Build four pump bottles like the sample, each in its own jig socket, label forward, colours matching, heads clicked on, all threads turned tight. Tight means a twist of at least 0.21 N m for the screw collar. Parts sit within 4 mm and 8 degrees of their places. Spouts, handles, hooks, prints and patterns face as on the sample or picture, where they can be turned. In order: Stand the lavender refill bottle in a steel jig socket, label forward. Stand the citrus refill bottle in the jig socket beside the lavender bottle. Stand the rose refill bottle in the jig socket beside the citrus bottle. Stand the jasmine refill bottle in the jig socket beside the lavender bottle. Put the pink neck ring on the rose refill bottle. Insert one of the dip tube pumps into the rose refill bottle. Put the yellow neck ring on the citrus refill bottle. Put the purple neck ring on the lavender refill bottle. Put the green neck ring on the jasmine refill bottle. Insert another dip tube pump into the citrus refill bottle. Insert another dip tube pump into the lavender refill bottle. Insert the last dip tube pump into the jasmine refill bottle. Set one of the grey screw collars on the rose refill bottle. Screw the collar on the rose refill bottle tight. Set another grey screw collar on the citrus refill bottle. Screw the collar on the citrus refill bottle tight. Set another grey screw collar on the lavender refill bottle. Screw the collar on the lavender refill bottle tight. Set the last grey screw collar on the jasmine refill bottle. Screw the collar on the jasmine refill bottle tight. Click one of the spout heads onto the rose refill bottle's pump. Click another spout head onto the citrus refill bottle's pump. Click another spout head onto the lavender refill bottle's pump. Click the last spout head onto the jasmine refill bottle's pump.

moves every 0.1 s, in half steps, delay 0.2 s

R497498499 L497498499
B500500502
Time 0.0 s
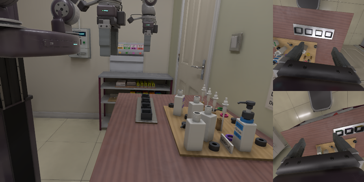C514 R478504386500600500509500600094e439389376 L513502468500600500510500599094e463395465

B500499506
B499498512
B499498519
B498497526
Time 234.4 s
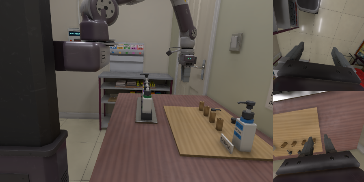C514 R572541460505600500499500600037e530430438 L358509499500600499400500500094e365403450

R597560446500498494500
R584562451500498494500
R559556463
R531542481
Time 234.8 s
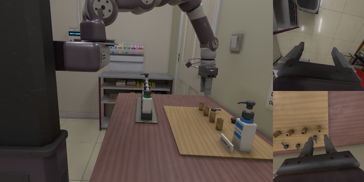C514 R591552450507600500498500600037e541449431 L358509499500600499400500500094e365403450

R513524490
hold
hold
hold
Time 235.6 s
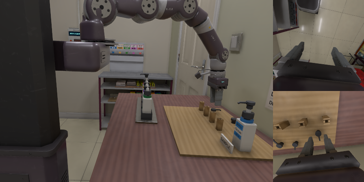C514 R597562447508600500498500600037e543460429 L358509499500600499400500500094e365403450

R497530499
R497520497
R497512497
R497506499
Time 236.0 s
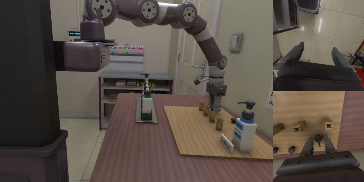C514 R597570447508600500497500600037e543466429 L358509499500600499400500500094e365403450

hold
R499498498
R499498498500500500463
hold
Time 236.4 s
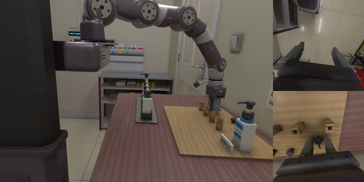C514 R597571447509600500497500600037e543467430 L358509499500600499400500500094e365403450

hold
hold
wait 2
R497476497500488500500
R497452497498474501500
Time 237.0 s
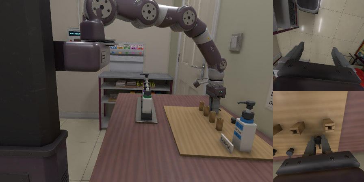C514 R597571447508600500497500600022e543467430 L358509499500600499400500500094e365403450

R491436499497458503500
R480434504495444504500
R455436512495430504500
R431442517495418504500
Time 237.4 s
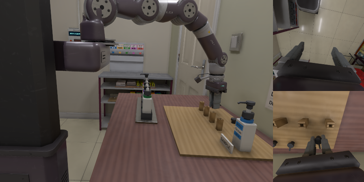C514 R595560447507600500467502594022e542456430 L358509499500600499400500500094e365403450

R416446521496412506500
R410452523496412506500
R406456523498412505500
R403460522499412507500
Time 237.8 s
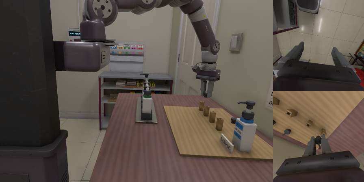C514 R579548452505600501417503556022e535437433 L358509499500600499400500500094e365403450

R404462524499410507500
R405466526500410506500
R404466524502410506500
R402466524502410506500
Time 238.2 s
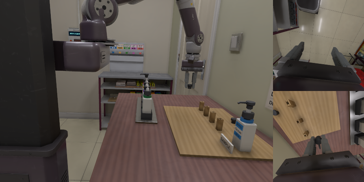C514 R559540457500600501400500493022e526424437 L358509499500600499400500500094e365403450

R402468524502410506500
R402470524504412505500
R400472525506410504500
R402472524506412504500
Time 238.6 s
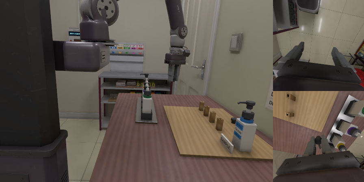C514 R541534462497600502421499439022e514415440 L358509499500600499400500500094e365403450

R406476523506416504500
R416482521506424504500e458476519 Le500502500
R435490515505442502500
R457498511503462503500
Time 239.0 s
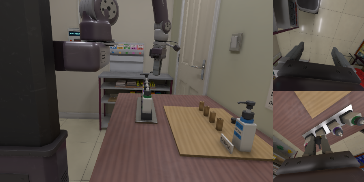C514 R521529467494600502473501404022e503408443 L358509499500600499400500500094e365403450

R478500505501480504500
R494498500
hold
hold
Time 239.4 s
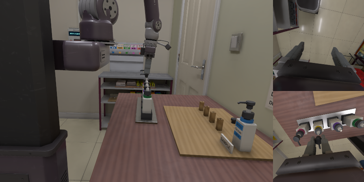C514 R513529469491600502497502400022e501407445 L358509499500600499400500500094e365403450

R499512498
R498524501
R498524501
R499520498
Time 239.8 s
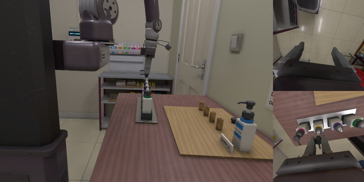C514 R513530468491600502497502400022e502409447 L358509499500600499400500500094e365403450

R499516496
R499512498
hold
R499502498
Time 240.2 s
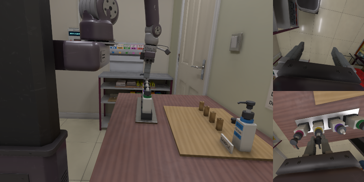C514 R513535469491600502497502400022e504412449 L358509499500600499400500500094e365403450

hold
hold
R499510498
R499518496
R499520496
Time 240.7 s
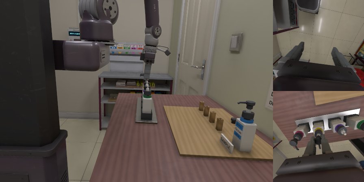C514 R513536469491600502497502400022e504413449 L358509499500600499400500500094e365403450

R499518498
R499518498500500500500
hold
hold
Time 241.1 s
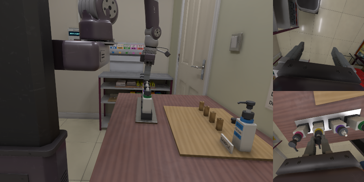C514 R513537469492600503497503400022e505414450 L357509499500600500400500500094e365403450

R499510498
R499502496498500501515
hold
R499500498
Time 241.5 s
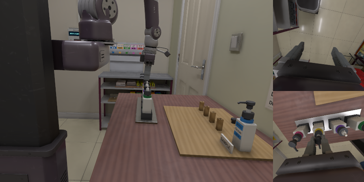C514 R513537469492600503497502400023e504414449 L358509499500600499400500500094e365403450

hold
R499492496
R500478496500508500500
R508462493500518500500
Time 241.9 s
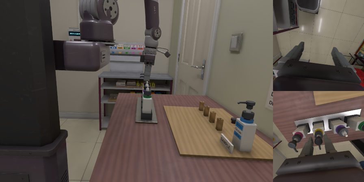C514 R513537469492600502497502400037e504413449 L358509499500600499400500500094e365403450

R529460475497536499500
R556468456495554498500
R579484438495570498500
R594500428495580498500
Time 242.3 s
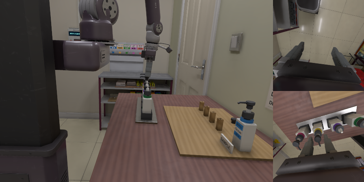C514 R518530465493600503478501403037e505408442 L358509499500600499400500500094e365403450

R598514422495584498500
R598522422494586496500
R599526424494586496500
R597528424496586495500
